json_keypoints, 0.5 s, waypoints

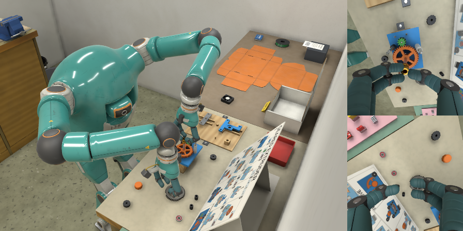R 558 -207 979, 0 0 -100, -95 32 0, 19, tips 0 -19 130, 12 17 130, -12 18 130. L 467 7 978, -5 -8 -100, 99 -16 -4, 5, tips 0 13 130, 12 -10 131, -12 -8 132. Base. Camera 937 -683 1783, -46 62 -64, 80 61 1
{"right": {"points": [557.3, -207.4, 1099.3, 576.2, -213.6, 979.4, 539.1, -201.3, 979.3], "thumb": [0.0, -18.8, 129.7], "index": [11.5, 16.9, 130.3], "middle": [-11.5, 17.7, 130.4]}, "left": {"points": [473.9, 16.2, 1097.6, 480.0, 5.2, 977.6, 455.0, 9.3, 978.7], "thumb": [0.0, 13.3, 129.5], "index": [11.5, -10.3, 131.0], "middle": [-11.5, -8.0, 131.7]}, "base": [0.0, 0.0, 0.000]}

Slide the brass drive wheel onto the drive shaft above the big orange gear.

{"right": {"points": [557.2, -207.2, 1098.9, 575.9, -213.3, 978.9, 539.2, -201.1, 978.8], "index": [11.5, 16.1, 130.2], "middle": [-11.5, 16.0, 130.2]}, "left": {"points": [473.8, 15.0, 1081.3, 476.4, 5.8, 961.3, 456.7, 9.0, 962.3], "thumb": [0.0, -3.8, 118.6], "index": [11.5, 6.7, 119.7], "middle": [-11.5, 3.0, 125.4]}, "base": [0.4, -0.5, 0.000]}
